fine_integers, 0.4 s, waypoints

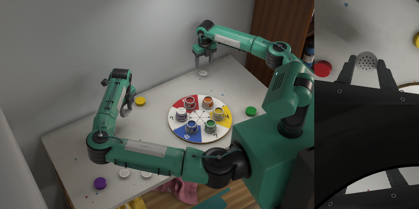R 800 -73 79, 0 0 -100, 0 -100 0, 63. L 631 399 103, 0 0 -100, 51 -86 1, 40. Base. Camera -598 686 1465, 65 -23 -73, -38 -92 -4
79968,-7334,7910,-31414,-13,-55,6342,63063,39868,10288,30269,8224,19,4038,0,0,0

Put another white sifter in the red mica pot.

79961,-7326,7884,-31413,-16,-50,6342,62354,24501,10272,30239,8197,-11,3058,0,11,3
